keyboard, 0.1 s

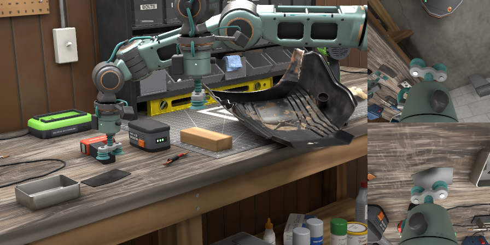R -195 408 1365, -5 100 0, -63 -3 -78, 40. L 19 238 1113, 0 100 0, -11 0 -99, 40. Camera 462, -1 24 97, 100 4 0

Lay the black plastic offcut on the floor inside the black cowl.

-
